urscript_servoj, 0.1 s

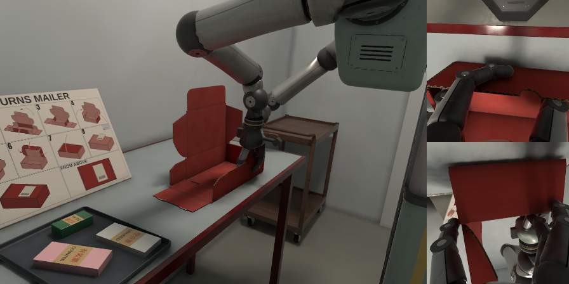R joints 57 54 -103 81 -14 56 -53, 459 -146 86, -9 96 -27, -100 -8 4, 113, tips 0 -75 145, 23 84 142, 0 56 150, -23 74 147. L joints 75 3 -110 98 -66 -20 88, 374 -66 35, 3 -9 -100, 8 99 -9, 126, tips 0 81 142, 23 12 129, 0 -67 149, -23 -66 150. Torso joints 818. Base. Camera -17 865 407, 48 -83 -28, -86 -51 6
servoj([0.9951, 0.9362, -1.7896, 1.4122, -0.2386, 0.9691, -0.9289]) # right
rq_move(26) # right
set_thumb([0.000, -0.075, 0.145]) # right
set_index([0.023, 0.084, 0.142]) # right
set_middle([0.000, 0.056, 0.150]) # right
set_ring([-0.023, 0.074, 0.147]) # right
servoj([1.3173, 0.0606, -1.9157, 1.7131, -1.1534, -0.3411, 1.5389]) # left
rq_move(0) # left
set_thumb([0.000, 0.081, 0.142]) # left
set_index([0.023, 0.012, 0.129]) # left
set_middle([0.000, -0.067, 0.149]) # left
set_ring([-0.023, -0.066, 0.150]) # left
set_torso([0.818])
set_base([0.000, 0.000, 0.0000])

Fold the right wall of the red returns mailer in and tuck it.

servoj([1.0063, 0.9203, -1.8005, 1.3992, -0.2503, 0.9868, -0.9372]) # right
rq_move(28) # right
set_index([0.023, 0.077, 0.145]) # right
set_middle([0.000, 0.055, 0.151]) # right
set_ring([-0.023, 0.073, 0.146]) # right
servoj([1.3080, 0.0433, -1.9105, 1.7097, -1.1667, -0.3511, 1.5894]) # left
set_index([0.023, 0.011, 0.129]) # left
set_middle([0.000, -0.080, 0.145]) # left
